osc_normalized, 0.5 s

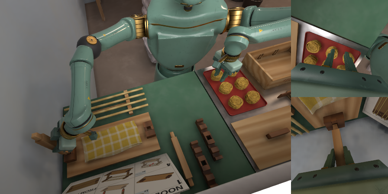R 731 -535 151, 21 -71 -68, 96 29 0, 25. L 404 149 118, 2 -1 -100, -90 -43 -1, 30. Base. Camera 891 -143 731, -53 -8 -84, -1 100 -9

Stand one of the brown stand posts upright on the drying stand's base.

[-0.002, 0.003, -0.175, 0.000, 0.000, 0.000, 0.99, 0.000, 0.000, 0.000, 0.000, 0.000, 0.000, 0.45, 0.000, 0.000, 0.000]
